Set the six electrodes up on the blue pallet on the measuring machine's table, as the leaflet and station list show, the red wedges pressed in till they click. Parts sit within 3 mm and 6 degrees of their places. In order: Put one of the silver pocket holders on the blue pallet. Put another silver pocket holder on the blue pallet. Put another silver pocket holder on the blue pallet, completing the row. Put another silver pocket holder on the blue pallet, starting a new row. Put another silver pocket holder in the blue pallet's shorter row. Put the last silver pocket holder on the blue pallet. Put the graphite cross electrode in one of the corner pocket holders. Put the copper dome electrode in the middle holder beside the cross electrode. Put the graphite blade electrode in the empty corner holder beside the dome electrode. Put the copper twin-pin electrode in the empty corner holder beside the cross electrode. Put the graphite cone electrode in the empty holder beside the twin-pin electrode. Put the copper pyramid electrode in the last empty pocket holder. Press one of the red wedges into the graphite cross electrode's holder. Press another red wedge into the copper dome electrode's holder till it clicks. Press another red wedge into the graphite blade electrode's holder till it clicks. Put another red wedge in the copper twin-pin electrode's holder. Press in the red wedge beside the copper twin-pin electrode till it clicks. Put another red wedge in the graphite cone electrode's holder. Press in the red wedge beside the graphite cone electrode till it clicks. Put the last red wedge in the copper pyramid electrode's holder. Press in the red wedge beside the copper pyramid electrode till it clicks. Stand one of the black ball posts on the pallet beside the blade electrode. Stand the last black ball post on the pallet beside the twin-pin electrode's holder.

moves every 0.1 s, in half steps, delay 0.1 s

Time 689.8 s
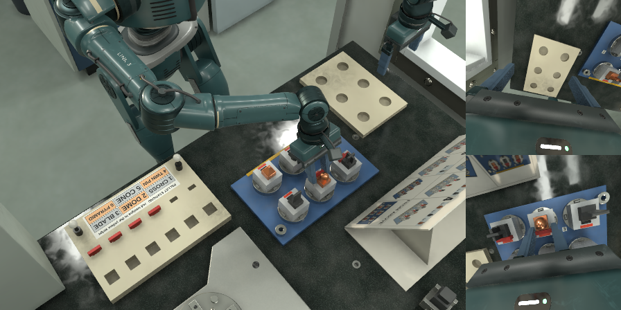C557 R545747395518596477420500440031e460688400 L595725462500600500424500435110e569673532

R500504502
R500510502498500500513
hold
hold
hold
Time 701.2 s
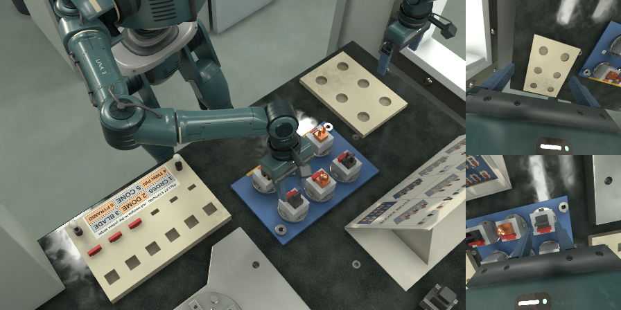C557 R528741382517596477420500440044e443685389 L595725462500600500424500435110e569673532

R460454494
R429474489502500500500
R405488486502500502500
R391500487504500502500
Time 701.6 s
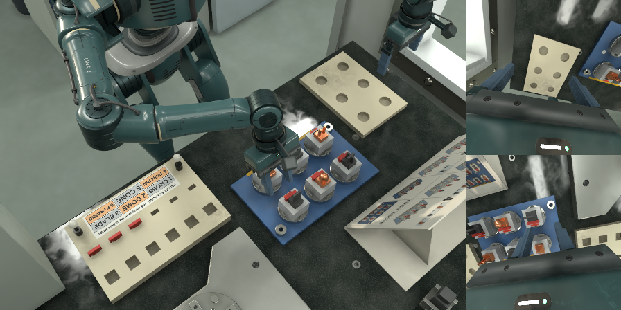C557 R517732381517596477420500440044e435680386 L595725462500600500424500435110e569673532

R391502487504500502500
R391506487504500504500
R389506487
R389506487502500504500
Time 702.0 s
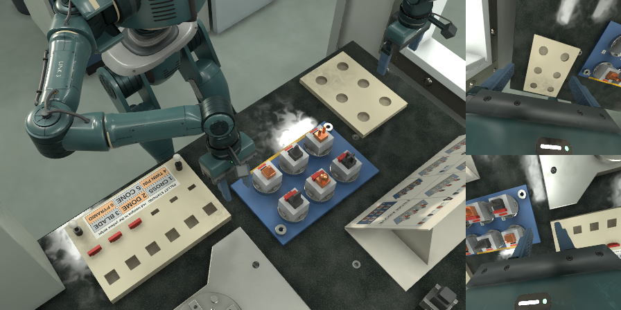C557 R494733378516596479420500440044e413680382 L595725462500600500424500435110e569673532

R389506485502500504500e395496515
R389506485504500504500
R391504485
R391504485502500502500
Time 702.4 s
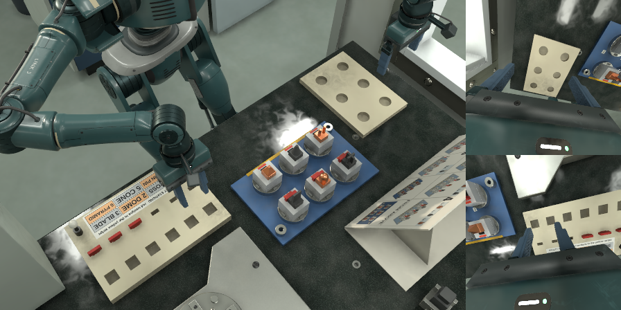C557 R471734375515597481420500440044e390680385 L595725462500600500424500435110e569673532

R391504487502500504500
R389510487504500504500
R395520487504500504500
R417536490
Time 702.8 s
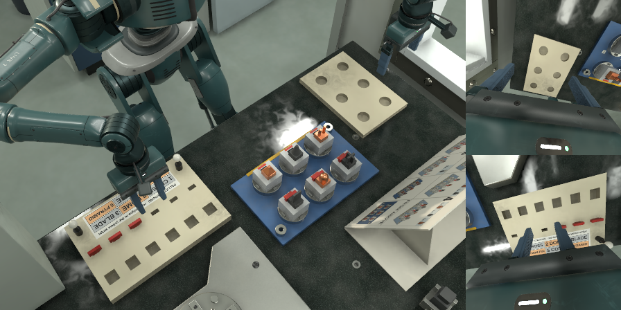C557 R448736372514598483420500439044e369681395 L595725462500600500424500435110e569673532

R444548494
R470544495
R488534499
R498518500
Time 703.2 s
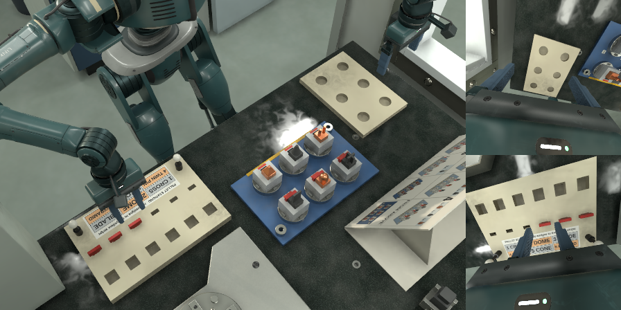C557 R438745370513598483420500439044e359682402 L595725462500600500424500435110e569673532

R502506500
hold
R500500500
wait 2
R500516500
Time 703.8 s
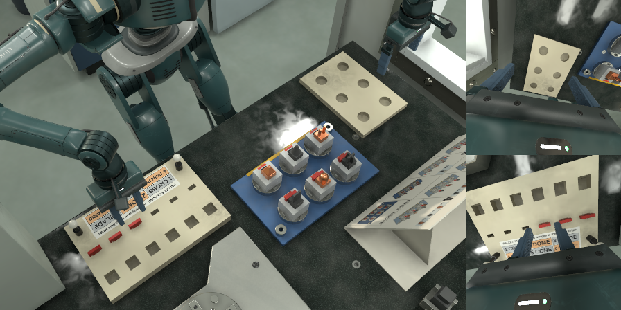C557 R438746370513598483420500440044e359682402 L595725462500600500424500435110e569673532

R500534502
R500550502
R500556502
R500546500
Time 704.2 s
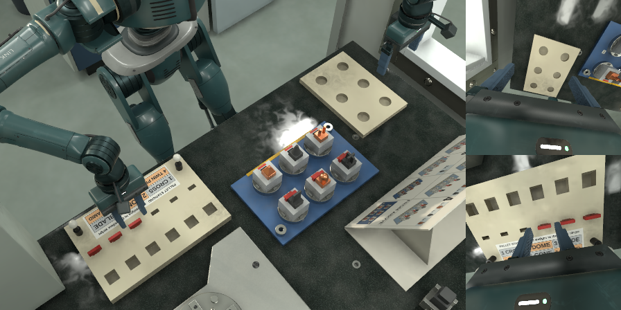C557 R438752370513598484420500440044e360683401 L595725462500600500424500435110e569673532

R498530500
R500516502
hold
R500500500
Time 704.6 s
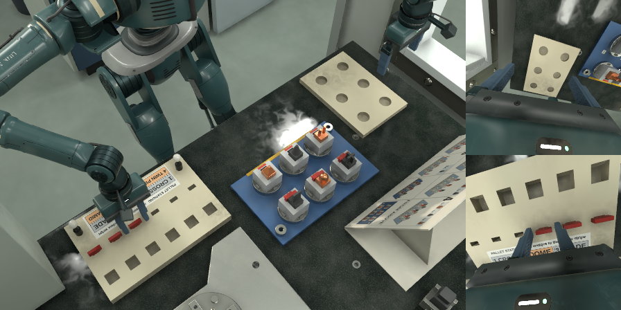C557 R438760371513598484420500440044e362684400 L595725462500600500424500436110e569673532

R498498500500500500460
R500498500500500500460
R500500500500500500460
hold
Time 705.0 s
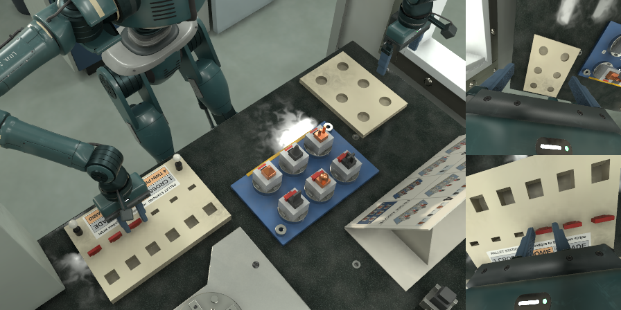C557 R438759371513598483420500440032e361684400 L595725462500600500424500435110e569673532

hold
hold
R500482500
R500460500
R502428498
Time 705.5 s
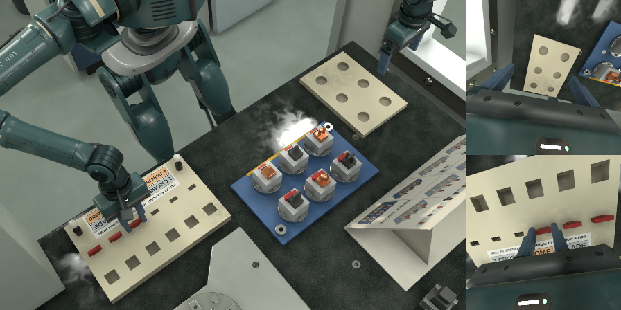C557 R438758371513598483420500440031e361684400 L595725462500600500424500435110e569673532

R504406498
R514398505
R529404513
R555428526
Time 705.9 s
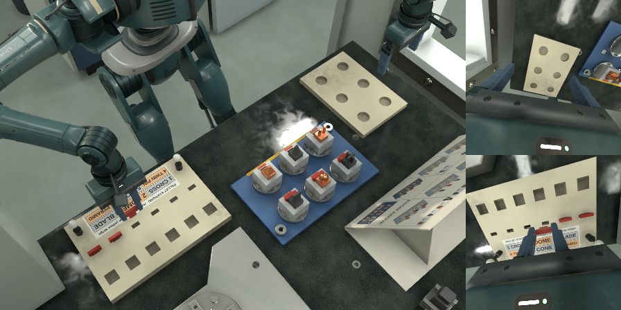C557 R439740371513598483420500440031e359682402 L595725462500600500424500435110e569673532

R578454539e562488453 Le500500498
R592478546
R598492548
R600502552
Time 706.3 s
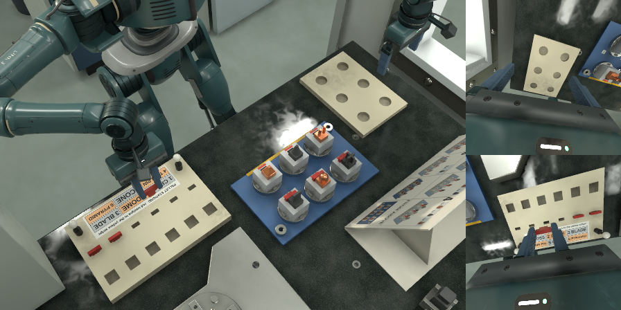C557 R453729378512598483420499439031e371680393 L595725462500600500424500436110e569673532

R600502550
R600502550e607488467
R598502550500500498500
R598500550
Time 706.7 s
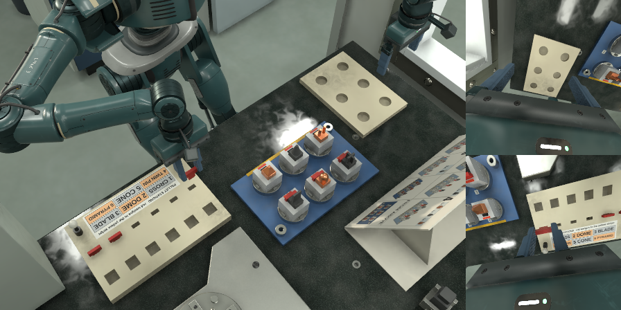C557 R474729389512598483420499440031e393679384 L595725462500600500424500435110e569673532

R598500550
R598500550
R598502550502500498500
R598502552
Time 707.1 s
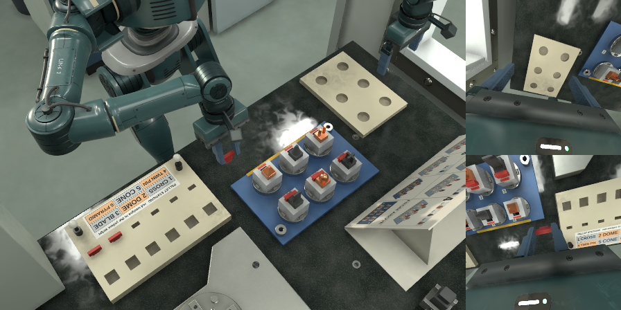C557 R495729399512598483420499440031e417678382 L595725462500600500424500435110e569673532

R596500550
R598500550
R600500550
R600502550
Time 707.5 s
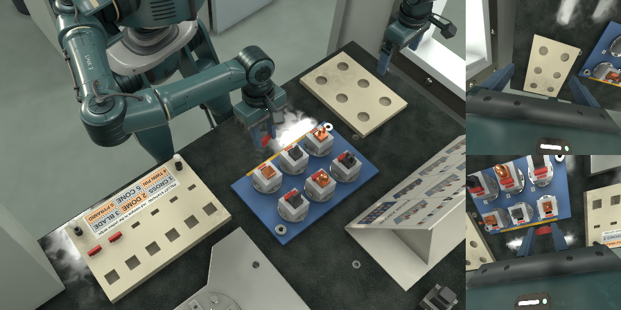C557 R515730410512598484420500440031e440678388 L595725462500600500424500436110e569673532

R598502550
R596504550
R592510546
R576524537
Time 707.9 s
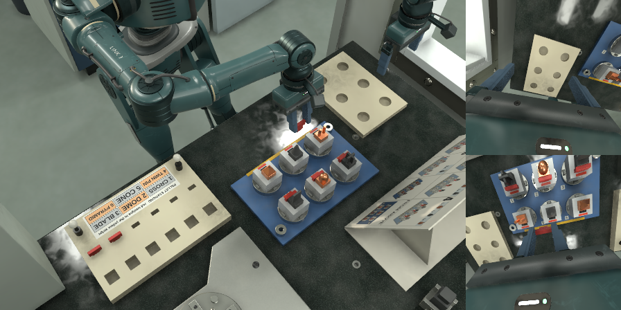C557 R536730421512598484420500440031e460678399 L595725462500600500424500435110e569673532

R551538526
R525538511
R508528502
R500516498
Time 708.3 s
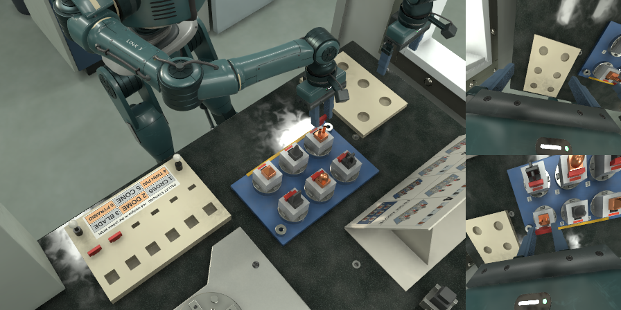C557 R548736427512598484420500440031e470682409 L595725462500600500424500435110e569673532

R500506498
hold
hold
hold
R496508500
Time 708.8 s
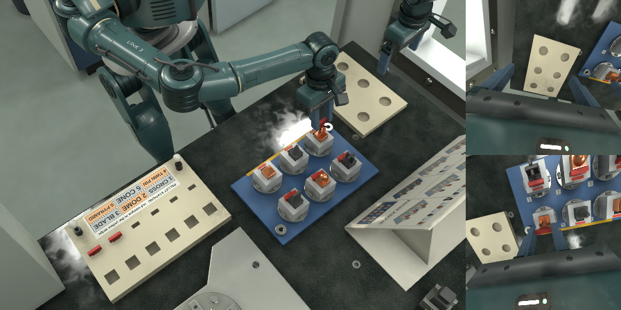C557 R548738427513598484420500440031e470683409 L595725462500600500424500435110e569673532

R492518502
R492532502
R496538502
R496550502500500502500
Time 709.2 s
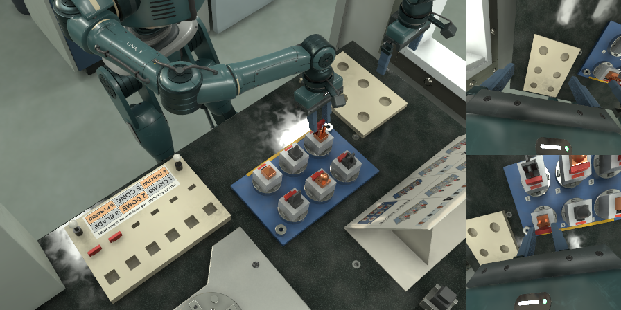C557 R547740427514598483420501440031e470684408 L595724462500600500424500435110e569673532

R498556500
R500544498
hold
hold
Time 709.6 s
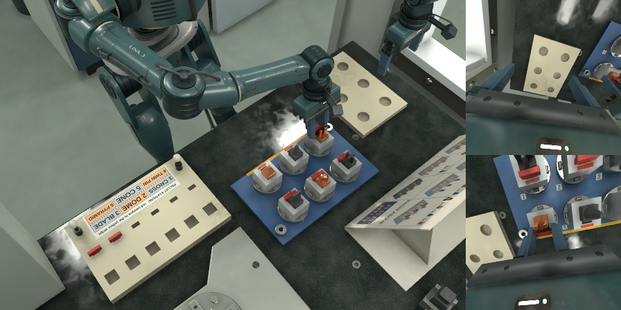C557 R547749427512598484420500440031e470688409 L596725462500600500424500435110e569673532

hold
R500508498
R500516500
R500518500
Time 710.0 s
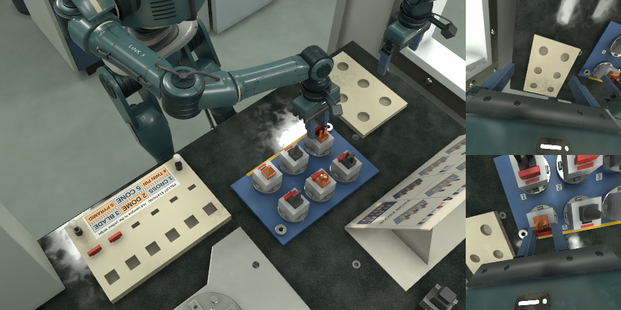C557 R547749427513598484420500440031e470688409 L595725462500600500424500435110e569673532

R500520500
R500522500
hold
R500512500
R500500500
R500492500
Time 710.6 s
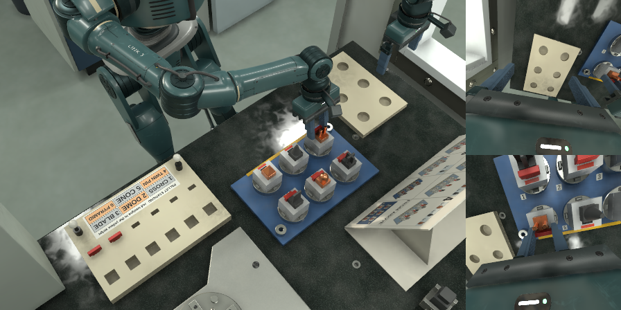C557 R547749427513598483420500440031e470688409 L595725462500600500424500436110e569673532

R500486500
R500486500
hold
hold
